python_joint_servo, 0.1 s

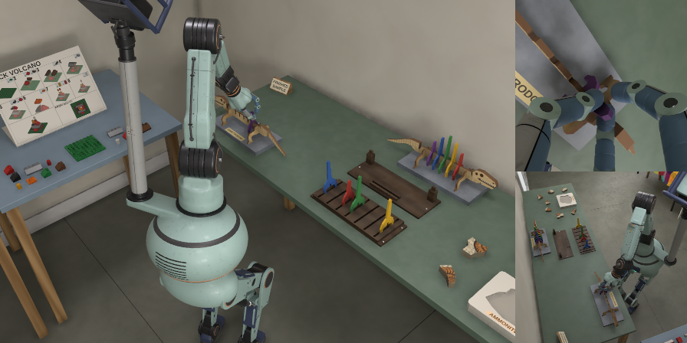R joints -19 5 129 -61 28 159, 418 52 96, 42 -23 -88, -3 -97 25, 9, tips 0 -6 146, 16 10 147, -7 10 145. Torso joints 198. Base. Camera -1156 -811 1282, 68 37 -64, 44 -90 -5
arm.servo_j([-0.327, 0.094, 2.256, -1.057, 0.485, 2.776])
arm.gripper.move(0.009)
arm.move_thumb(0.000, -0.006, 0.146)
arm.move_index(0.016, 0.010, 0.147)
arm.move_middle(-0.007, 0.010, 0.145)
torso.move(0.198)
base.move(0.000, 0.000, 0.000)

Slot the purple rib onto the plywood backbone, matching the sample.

arm.servo_j([-0.326, 0.096, 2.257, -1.060, 0.483, 2.779])
arm.gripper.move(0.000)
arm.move_thumb(0.000, 0.000, 0.143)
arm.move_index(0.016, 0.009, 0.146)
arm.move_middle(-0.004, 0.002, 0.142)
